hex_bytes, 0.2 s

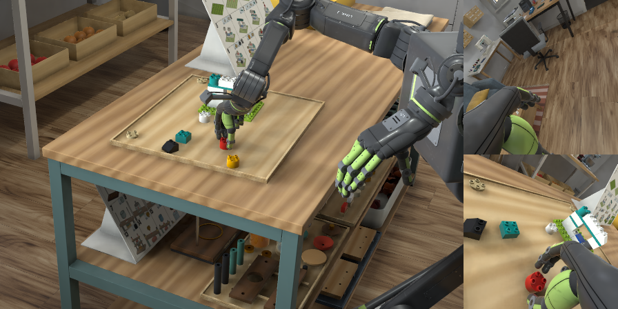R 24 882 1663, 0 100 0, -33 0 95, 41, tips 15 18 124, 24 75 125, 6 75 125, -10 40 66, -22 39 60. L 268 619 1039, 0 100 0, 98 0 19, 96, tips 15 12 123, 21 -106 124, 4 -106 125, -13 -107 122, -28 -104 102. Base. Camera 912, 2 49 87, 100 -4 0

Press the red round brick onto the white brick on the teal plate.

7FB7FF82880080080090C800800800800800800800800800800800800800800800800800800800800800000800800800800800800800800800800800800800800800800800800
